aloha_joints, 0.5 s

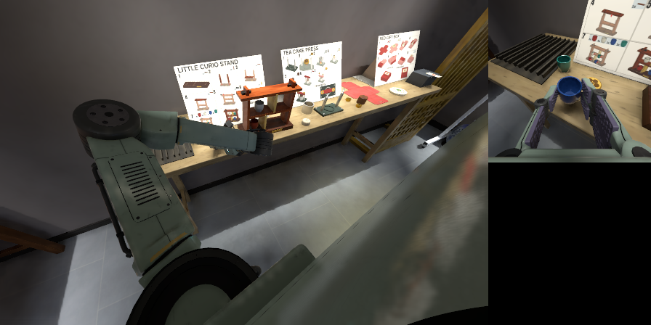R joints -11 109 107 123 131 106 -129, 706 -228 866, 84 26 -48, 30 -95 0, 40. Torso joints 602. Base. Camera 221 -43 1328, 54 -36 -76, -55 -83 0
[-0.190, 1.899, 1.868, 2.155, 2.281, 1.846, -2.257, 0.33, 0.602, 0.000, 0.000, 0.000]

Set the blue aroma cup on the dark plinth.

[0.046, 1.877, 1.857, 2.056, 2.298, 1.805, -2.186, 0.25, 0.602, 0.000, 0.000, 0.000]
